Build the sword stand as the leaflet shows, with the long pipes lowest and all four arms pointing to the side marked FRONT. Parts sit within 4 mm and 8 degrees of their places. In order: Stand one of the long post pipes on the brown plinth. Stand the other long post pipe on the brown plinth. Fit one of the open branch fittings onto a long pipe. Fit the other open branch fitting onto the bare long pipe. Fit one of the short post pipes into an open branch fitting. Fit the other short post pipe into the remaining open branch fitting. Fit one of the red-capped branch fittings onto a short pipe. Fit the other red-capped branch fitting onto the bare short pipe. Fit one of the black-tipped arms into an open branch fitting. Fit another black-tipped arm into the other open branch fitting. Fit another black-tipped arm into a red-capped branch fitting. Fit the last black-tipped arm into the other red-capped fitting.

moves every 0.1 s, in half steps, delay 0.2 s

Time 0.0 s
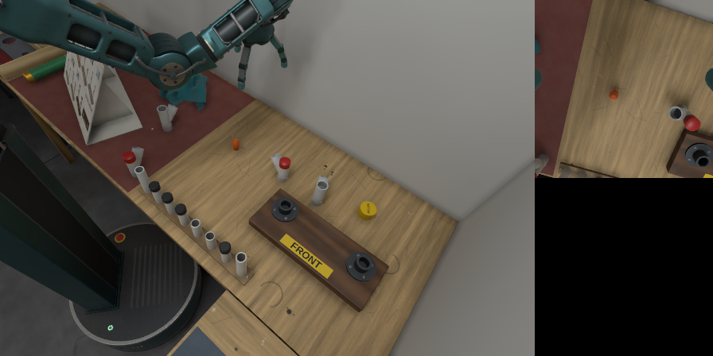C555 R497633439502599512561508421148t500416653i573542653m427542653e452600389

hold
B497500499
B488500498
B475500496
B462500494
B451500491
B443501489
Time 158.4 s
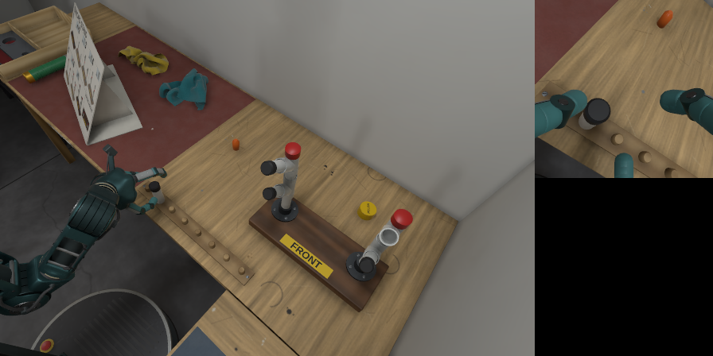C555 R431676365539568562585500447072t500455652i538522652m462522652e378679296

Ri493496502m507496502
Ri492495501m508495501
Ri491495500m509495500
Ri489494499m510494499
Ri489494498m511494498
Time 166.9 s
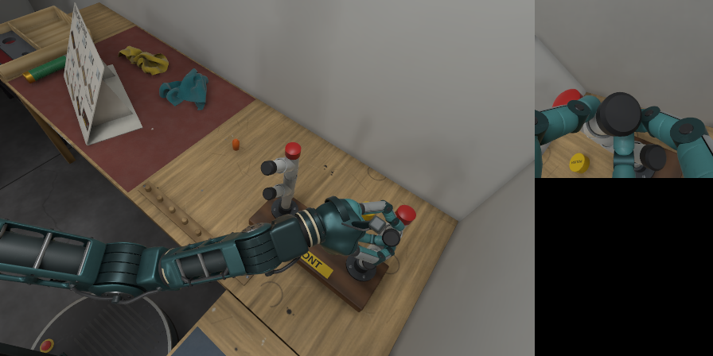C555 R560630307589545500464571440016t500468654i507504651m492504652e442643295

hold
R501506498503500499500t500507499i499499500m502499499
R498506495t500502500i499500500m501500500
R496508494503500497500t500500499i501500500m499500500
R494510494506500496500t500500499m499501500
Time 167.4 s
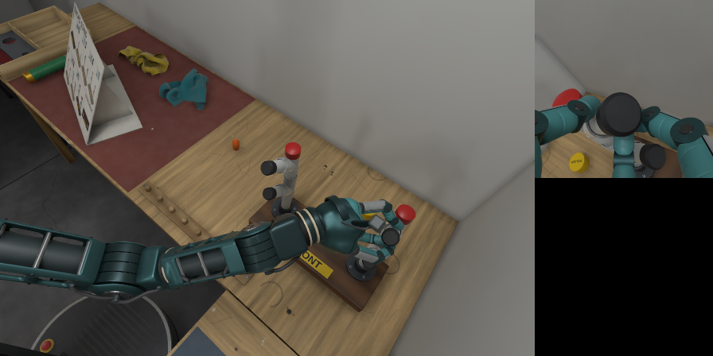C555 R560630307589545500464571440017t500468654i507504651m492504652e442643295

R494510492506500496500t500500499i502501499m498501499
R494508492506500496500t500499500i502501500m497502500
R496506494506500496500t500497499i507504500m493504500
R493502495t500492499i517510501m484509501
R480494495t500489499i521512501m479512501
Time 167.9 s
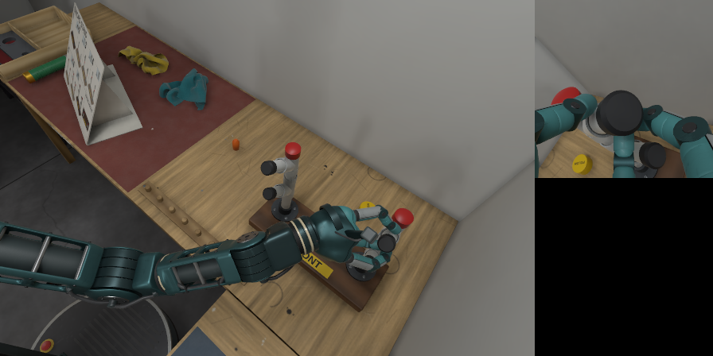C555 R559632305591542502466575443022t500464654i509505651m490506652e440647294

R463486496501500498500t500487499i522512501m477513500
R446478490i516509500
R435478479t500496500i509505500m491505500
R425480459t500501500
R423486441t500504500
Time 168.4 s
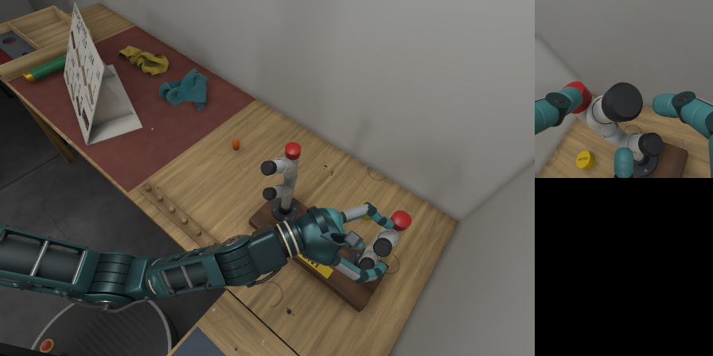C555 R552630304591540503468577445070t500450653i534520652m465520652e435652293

R426492427t500505500
R433498426t500505500
R448500437
R463500455
R483500477
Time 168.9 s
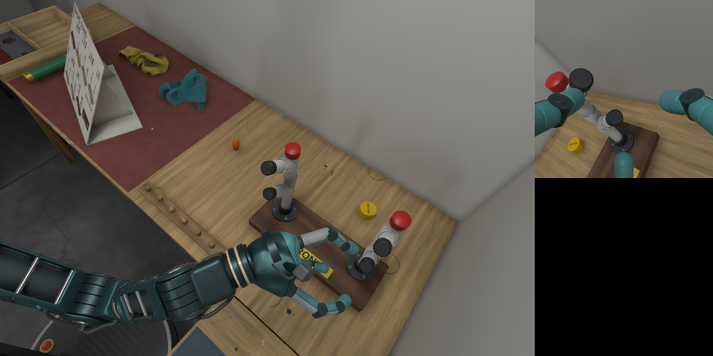C555 R535627291592540502468577445073t500453653i538522652m462522653e425661285

R494500494
R500500500
hold
hold
hold
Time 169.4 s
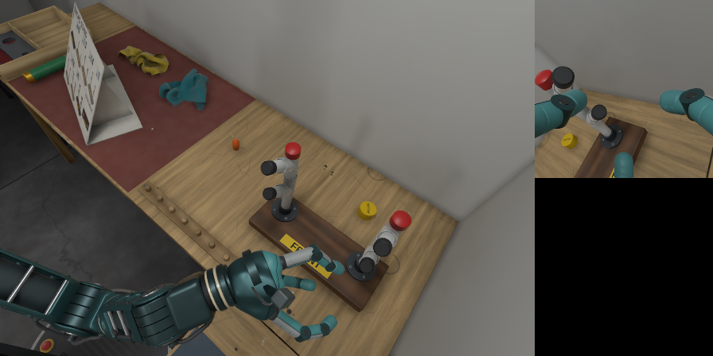C555 R528627283591540503468577445072t500455653i538522652m462522653e422662282

hold
hold
hold
hold
hold
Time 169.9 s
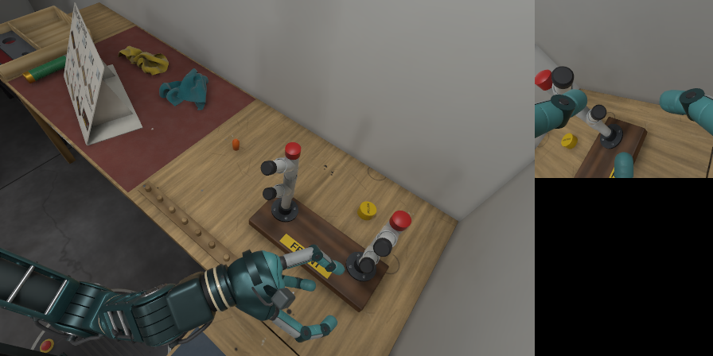C555 R528627283591540503468577445072t500455653i538522652m462522653e422662282

hold
hold
hold
hold
hold
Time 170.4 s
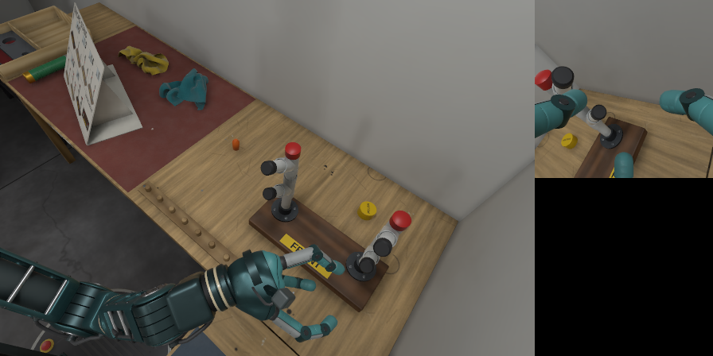C555 R528627283591540503468577445072t500455653i538522652m462522653e422662282

done
